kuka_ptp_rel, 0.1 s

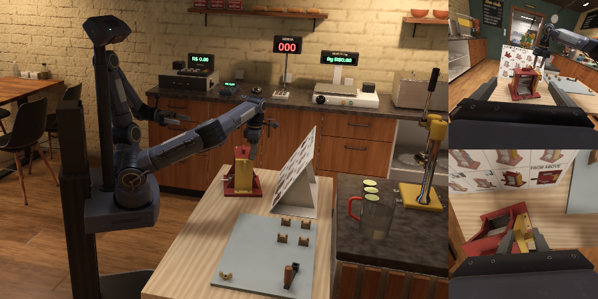R joints 10 56 61 60 118 -98 66, 578 -113 196, 1 0 -100, -46 -89 0, 40. L joints 47 -17 -2 150 84 73 38, 327 204 266, 82 -57 -7, -56 -82 11, 110. Torso joints 482. Base. Camera -22 -1740 886, 26 90 -36, 96 -27 3

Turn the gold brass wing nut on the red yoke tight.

R: PTP_REL {A1 0.72, A2 -0.13, A3 1.52, A4 2.02, A5 -0.13, A6 -0.12, A7 0.00}
R: GRIP(39.7)
L: PTP_REL {A1 0.00, A2 -0.06, A3 0.00, A4 -0.03, A5 -0.02, A6 0.01, A7 0.09}
